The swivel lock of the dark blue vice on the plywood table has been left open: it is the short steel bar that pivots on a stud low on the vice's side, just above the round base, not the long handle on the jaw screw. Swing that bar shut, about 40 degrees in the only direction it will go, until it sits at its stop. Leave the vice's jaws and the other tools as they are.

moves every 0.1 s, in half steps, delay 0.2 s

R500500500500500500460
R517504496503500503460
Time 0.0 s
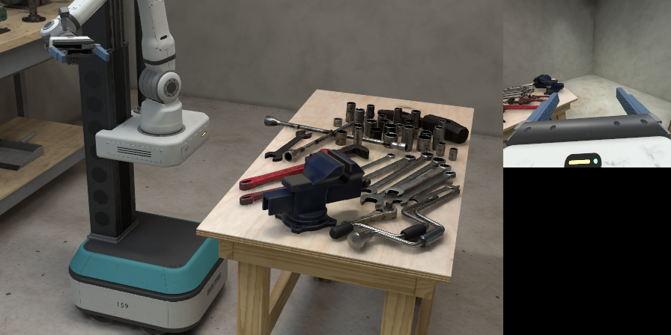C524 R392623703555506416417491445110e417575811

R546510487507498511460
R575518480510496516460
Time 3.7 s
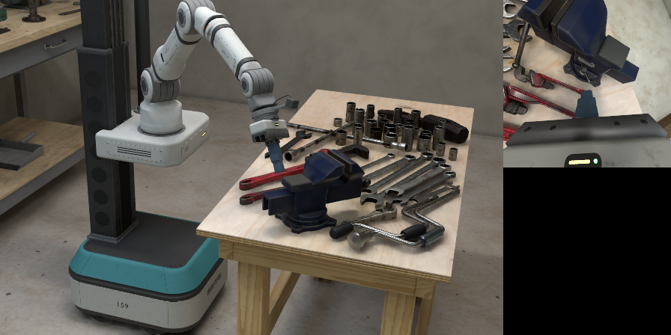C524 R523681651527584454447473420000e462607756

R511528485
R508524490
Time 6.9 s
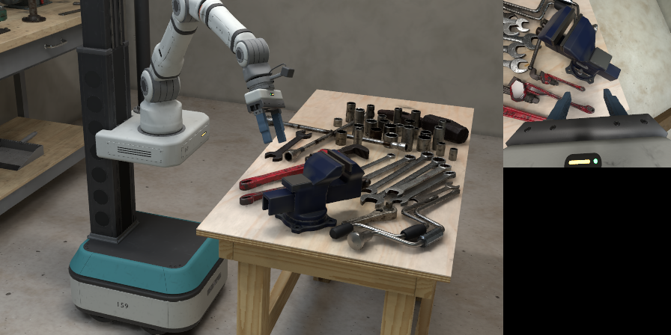C524 R518661656527584454447473420066e457598763

hold
hold
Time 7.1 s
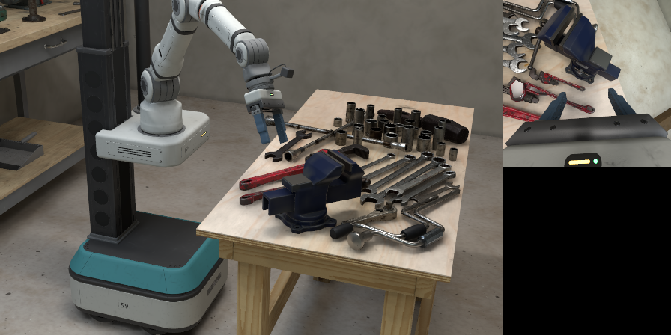C524 R518661656527584454447473420084e457598763

hold
hold
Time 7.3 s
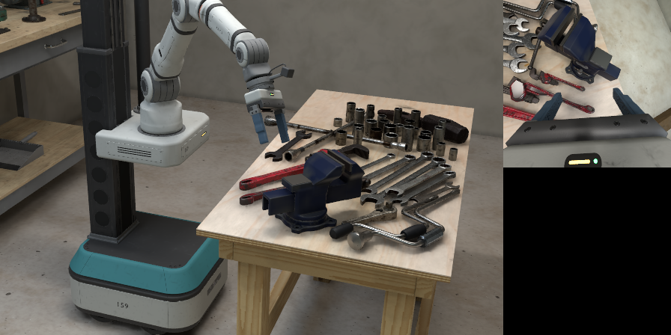C524 R518661656527584454447473420102e457598763

hold
hold
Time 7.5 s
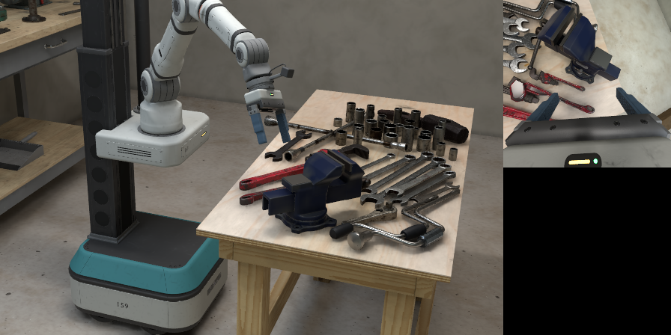C524 R518661656527584454447473420110e457598763

hold
hold
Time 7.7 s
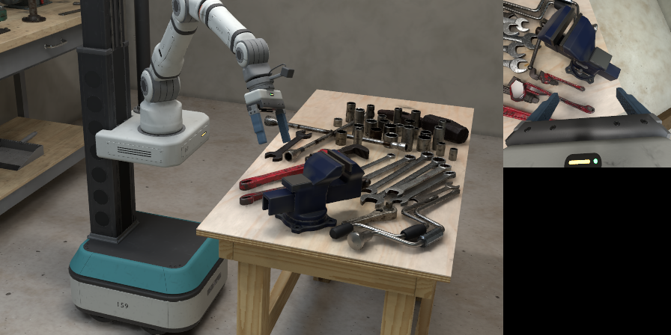C524 R518661656527584454447473420110e457598763

hold
hold
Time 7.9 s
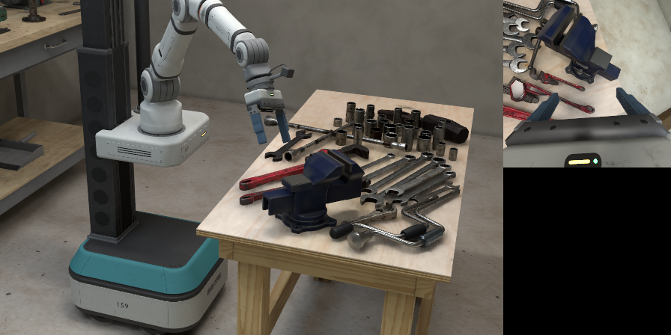C524 R518661656527584454447473420110e457598763

hold
hold
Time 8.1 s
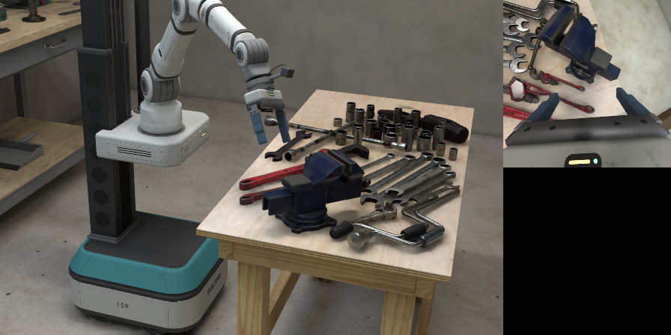C524 R518661656527584454447473420110e457598763

done
